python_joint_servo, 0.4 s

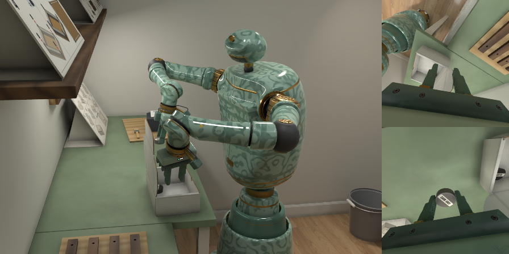R joints 111 40 -101 131 111 -101 131, 417 -144 140, 23 -4 -97, 14 99 0, 44. L joints 109 61 -94 89 146 -105 -22, 518 323 192, -5 -34 -94, 99 10 -9, 36. Torso joints 263. Base. Camera 900 1402 766, -35 -88 -33, -93 37 2
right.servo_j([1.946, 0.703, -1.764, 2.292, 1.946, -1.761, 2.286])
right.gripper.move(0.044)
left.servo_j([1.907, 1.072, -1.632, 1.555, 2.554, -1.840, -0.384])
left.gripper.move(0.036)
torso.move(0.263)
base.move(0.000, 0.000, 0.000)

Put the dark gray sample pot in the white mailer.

right.servo_j([1.921, 0.268, -1.767, 1.999, 1.956, -1.714, 2.411])
right.gripper.move(0.034)
left.servo_j([1.906, 1.073, -1.632, 1.556, 2.555, -1.840, -0.385])
